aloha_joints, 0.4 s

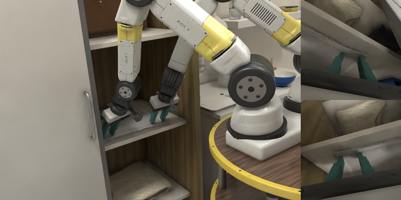R joints -56 51 -14 112 -87 22 133, 558 184 839, 57 -3 -82, 4 100 0, 40. L joints 40 34 10 127 9 -19 -28, 566 413 839, 54 18 -82, -31 95 0, 40. Camera -485 808 1340, 82 -47 -32, -52 -85 -8
[0.702, 0.587, 0.172, 2.212, 0.154, -0.333, -0.487, 0.37, -0.983, 0.883, -0.236, 1.962, -1.526, 0.381, 2.316, 0.36]

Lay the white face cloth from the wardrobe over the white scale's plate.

[0.664, 0.589, 0.161, 2.220, 0.183, -0.339, -0.485, 0.24, -0.979, 0.897, -0.213, 1.926, -1.466, 0.400, 2.260, 0.29]
